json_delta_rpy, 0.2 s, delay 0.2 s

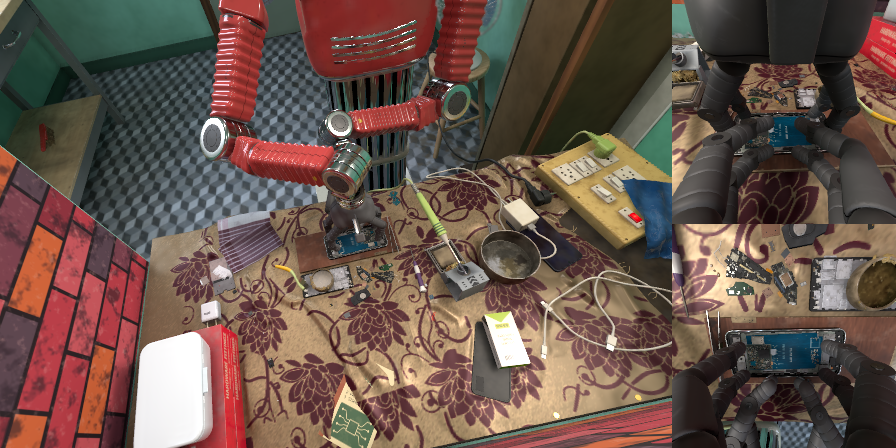R 487 -142 37, 0 0 -100, 3 -100 0, 83, tips 18 -50 147, 18 49 147, -18 49 147, -18 -49 147. L 458 -145 42, 85 -4 -52, -4 -100 1, 22, tips 18 19 146, 18 -19 147, -18 -19 147, -18 17 145. Camera 904 -186 744, -55 1 -84, 18 98 -11

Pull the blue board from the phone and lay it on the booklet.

{"right": {"position": {"x": 0.0, "y": -1.0, "z": -7.0}}, "left": {"grip": 0.18, "ring": {"ring_x": 0.0, "ring_y": 1.0, "ring_z": 0.8}}}
